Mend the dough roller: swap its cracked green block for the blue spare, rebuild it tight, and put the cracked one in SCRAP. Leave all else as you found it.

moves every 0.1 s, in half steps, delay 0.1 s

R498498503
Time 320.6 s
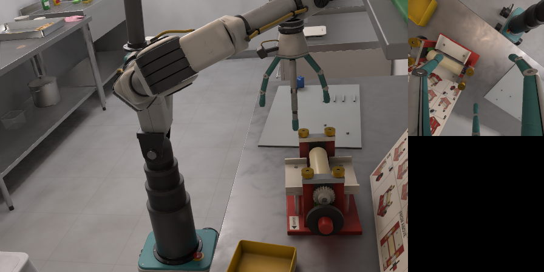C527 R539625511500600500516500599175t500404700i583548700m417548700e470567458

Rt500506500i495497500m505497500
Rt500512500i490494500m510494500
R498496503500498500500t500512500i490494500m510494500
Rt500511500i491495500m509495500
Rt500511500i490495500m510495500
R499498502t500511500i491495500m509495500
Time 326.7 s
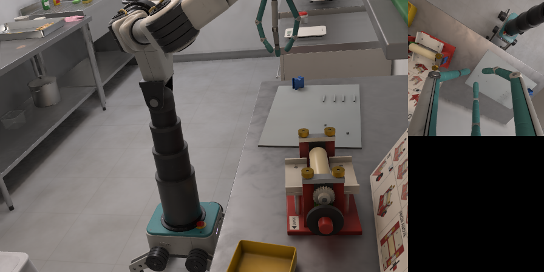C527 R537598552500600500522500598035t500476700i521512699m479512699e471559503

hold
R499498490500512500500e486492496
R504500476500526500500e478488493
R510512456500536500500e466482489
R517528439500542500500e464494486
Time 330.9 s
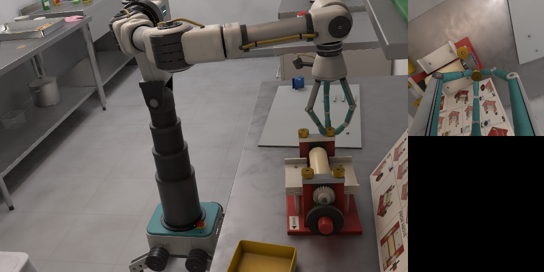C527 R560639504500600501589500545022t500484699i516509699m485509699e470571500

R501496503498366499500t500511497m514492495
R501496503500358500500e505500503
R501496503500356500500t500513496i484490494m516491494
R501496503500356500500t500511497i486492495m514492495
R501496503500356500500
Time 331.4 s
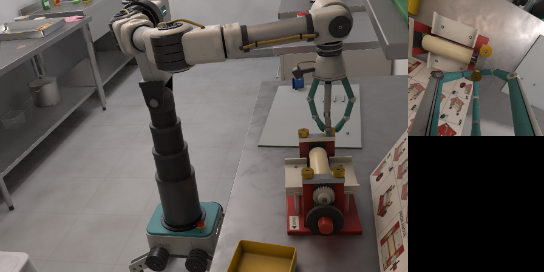C527 R560639504500600500514500599022t500484699i516509699m485509699e471571500

R502496504500356500500t500513496i484491494m516491494
R502496504500356500500t500511497i486491495m514492495
R501496506500356500500t500511496i485490494m515491494
R501496506499354497500t500513495i483489493m517490493
R501496506499354497500t500515495i481488492m519488492
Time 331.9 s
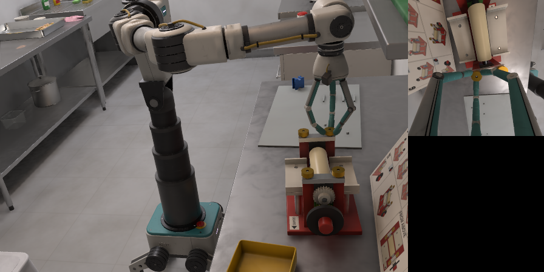C527 R560639504499600500422499562022t500485699i515509699m485509699e471572501

R498496506500354500500i480487492m520488492
R498496506500356500500
R498496506500356500500t500512496i483489493m518490493
R498496506501356498500t500510497i486491495m514491495
R497496505500356500500t500511497i484490494m517490494
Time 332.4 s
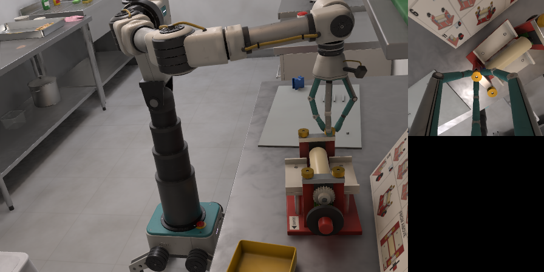C527 R561639505500600500404500473021t500485699i515509699m485509699e471573501

R497496505500356500500t500510497i486491495m515491495
R497496505500356500500
R497496505500354500500e497490498
R496496502500354500500
R496496502500356500500
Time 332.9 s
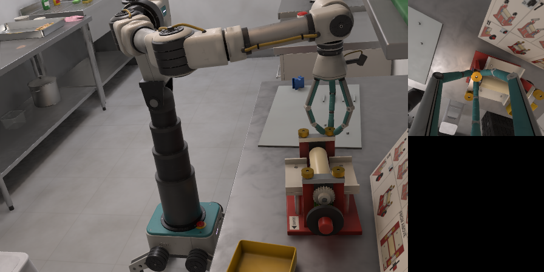C527 R560639505500600500485500401022t500484699i515510699m484509699e471572501

R496496502500356500500
R496496502500356500500
R497496501500356500500
R497496501500378500500t500505499i494495498m508496498
R497496501500422500500t500501500i500501500m500501500
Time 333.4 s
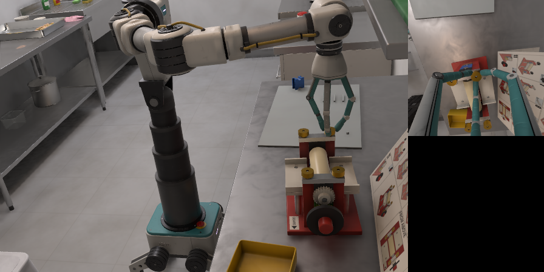C527 R560639505500600500571500430022t500484699i515509699m484508699e471572500

R499496502500486500500t500499500i501501500m499501500e501496498
R498496503500556500500i501501500m499501500
R499496504500606500500t500498500i501501500m498501500
R499496504500634500500t500498500i502501500m498501500
R499498504500642500500t500495500i504501500m497502500
